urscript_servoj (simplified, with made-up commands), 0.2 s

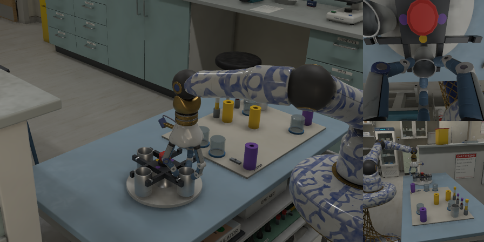R joints -89 62 -75 98 62 74 120, 412 323 89, -2 -1 -100, -51 -86 2, 40, tips 0 -26 145, 25 15 145, -25 15 145. Torso joints 527. Base. Camera -310 1124 764, 61 -66 -44, -72 -69 3
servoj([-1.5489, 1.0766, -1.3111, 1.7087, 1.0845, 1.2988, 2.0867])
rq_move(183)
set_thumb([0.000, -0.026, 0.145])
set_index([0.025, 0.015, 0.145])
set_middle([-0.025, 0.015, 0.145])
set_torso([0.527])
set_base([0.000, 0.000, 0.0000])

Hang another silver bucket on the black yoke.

servoj([-1.5479, 1.0774, -1.3102, 1.7071, 1.0846, 1.2994, 2.0877])
rq_move(192)
set_thumb([0.000, -0.027, 0.144])
set_base([0.000, 0.000, -0.0003])
